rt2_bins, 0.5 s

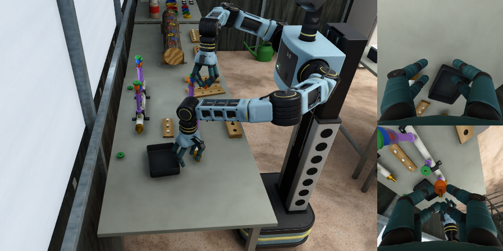R 473 75 295, 6 23 -97, -87 50 6, 17, tips 18 -16 130, 19 17 131, -19 6 127, -19 -5 127. L 555 314 117, 0 0 -100, 87 50 0, 46, tips 19 31 131, 19 -31 131, -19 -32 131, -19 31 131. Base. Camera 637 1142 904, -8 -79 -61, -100 8 2

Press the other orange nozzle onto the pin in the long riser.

0 152 181 103 128 128 128 251 129 127 128 128 129 129 128 129 129 128 127 129 128 128 128 128 128 128 150 128 128 128 128 128 128 128 128 128 128 128 128 128 128 128
